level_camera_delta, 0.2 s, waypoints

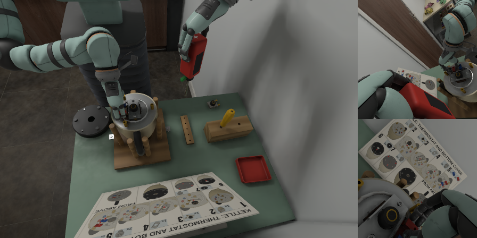R -146 485 297, 0 100 0, 20 0 -98, 16, tips 13 26 104, 18 54 105, 3 54 105. L 55 272 347, 0 100 0, 69 0 72, 36, tips 10 -14 104, 17 -62 105, 3 -63 105. Base. Camera 693, 7 87 50, 100 -8 0

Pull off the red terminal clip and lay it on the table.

R500501501500500500498t500502500i500498500m500498500 L500499500500500500485t504466489i499521493m500513496 B500500500
